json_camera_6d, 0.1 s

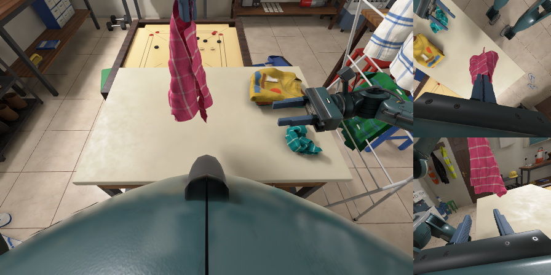R 188 -62 483, -99 10 12, 0 -79 61, 50. L -31 -207 311, 3 57 82, -88 40 -26, 2. Base. Head 0 55. Camera 1353, 0 -57 -82
{"right": {"position": [0.188, -0.062, 0.483], "rotation": [-0.158, -0.604, -0.781, -0.005, -0.791, 0.612], "gripper": 0.050}, "left": {"position": [-0.031, -0.207, 0.311], "rotation": [0.477, 0.713, -0.514, -0.879, 0.404, -0.255], "gripper": 0.002}, "base": [0.000, 0.000, 0.000], "head": [0.001, 0.961]}

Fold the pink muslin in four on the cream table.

{"right": {"position": [0.187, -0.061, 0.482], "rotation": [-0.156, -0.595, -0.788, -0.010, -0.797, 0.604], "gripper": 0.050}, "left": {"position": [-0.030, -0.208, 0.310], "rotation": [0.611, 0.644, -0.461, -0.791, 0.509, -0.339], "gripper": 0.000}, "base": [0.000, 0.000, 0.000], "head": [0.000, 0.960]}
